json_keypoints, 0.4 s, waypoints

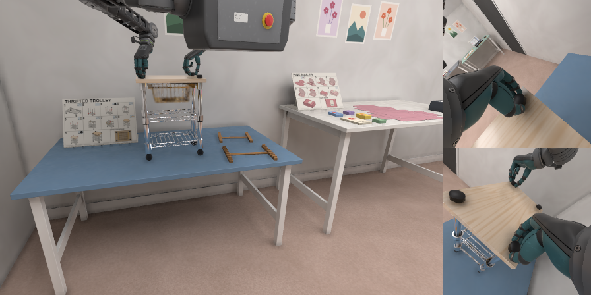R 596 -138 440, 1 -1 -100, 7 100 0, 25, tips 15 25 124, 24 65 126, 6 66 125, -10 40 66. L 495 178 442, 0 -2 -100, 81 -59 1, 23, tips 15 -26 124, 24 -64 126, 6 -64 125, -10 -43 56. Base. Camera -744 534 529, 78 -52 -34, -54 -84 2
{"right": {"points": [595.5, -137.4, 560.2, 594.5, -160.4, 440.3, 597.7, -115.7, 440.1], "thumb": [15.3, 25.5, 124.5], "index": [24.4, 64.9, 126.1], "middle": [6.4, 65.6, 125.5], "ring": [-9.7, 39.9, 65.7]}, "left": {"points": [495.4, 180.5, 562.0, 512.6, 165.5, 442.2, 478.0, 190.6, 441.7], "thumb": [14.9, -26.4, 124.4], "index": [23.8, -64.5, 125.6], "middle": [6.4, -63.9, 124.9], "ring": [-10.2, -43.2, 55.7]}, "base": [0.0, 0.0, 0.000]}

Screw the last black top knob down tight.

{"right": {"points": [595.5, -137.1, 560.3, 594.7, -151.2, 440.3, 597.5, -124.3, 440.2], "thumb": [17.2, 50.7, 116.4], "index": [22.3, 50.7, 120.9], "middle": [5.4, 54.6, 120.7], "ring": [-9.7, 39.9, 62.7]}, "left": {"points": [495.5, 180.3, 562.1, 506.6, 169.8, 442.3, 484.1, 186.1, 442.0], "thumb": [15.8, -38.3, 121.4], "index": [22.9, -56.7, 123.7], "middle": [6.4, -59.7, 123.1], "ring": [-10.2, -43.1, 55.1]}, "base": [-0.1, -0.1, 0.000]}
